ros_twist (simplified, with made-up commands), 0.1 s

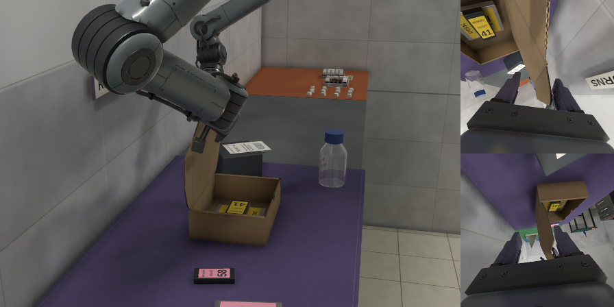R 455 -224 203, -33 69 -64, -90 -43 0, 66. L 322 18 258, 57 -64 -53, 78 22 58, 66. Base. Camera -318 1109 640, 44 -83 -33, -88 -47 0

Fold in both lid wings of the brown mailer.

right_twist: {linear: {x: 0.000, y: 0.000, z: 0.000}, angular: {x: 0.00, y: 0.00, z: 0.00}}
right_gripper: {position: 0.066}
left_twist: {linear: {x: 0.017, y: 0.101, z: -0.001}, angular: {x: -0.11, y: 0.62, z: -0.15}}
left_gripper: {position: 0.066}
cmd_vel: {linear: {x: 0.000, y: 0.000}, angular: {z: 0.00}}
